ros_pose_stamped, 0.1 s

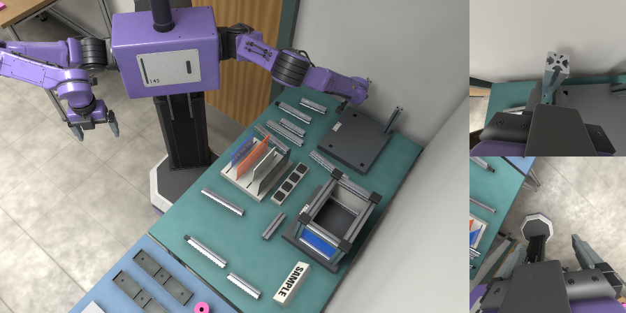R 357 -229 342, 0 0 -100, 0 -100 0, 94. L 150 700 148, -55 40 -73, 79 52 -31, 25. Base. Camera 1058 65 1239, -53 9 -84, 15 99 1
right_pose: {position: {x: 0.3570, y: -0.2291, z: 0.3425}, orientation: {x: -1.000, y: -0.001, z: -0.001, w: 0.000}}
right_gripper: {position: 0.0940}
left_pose: {position: {x: 0.1498, y: 0.7002, z: 0.1481}, orientation: {x: -0.487, y: -0.793, z: -0.028, w: 0.365}}
left_gripper: {position: 0.0246}
base: {forward: 0.0000, left: 0.0000, turn_left: 0.000}

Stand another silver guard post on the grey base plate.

right_pose: {position: {x: 0.3569, y: -0.2291, z: 0.3424}, orientation: {x: -1.000, y: -0.001, z: -0.001, w: 0.001}}
left_pose: {position: {x: 0.1748, y: 0.7162, z: 0.1494}, orientation: {x: -0.384, y: -0.826, z: -0.148, w: 0.386}}
left_gripper: {position: 0.0146}
base: {forward: -0.0002, left: 0.0000, turn_left: 0.000}
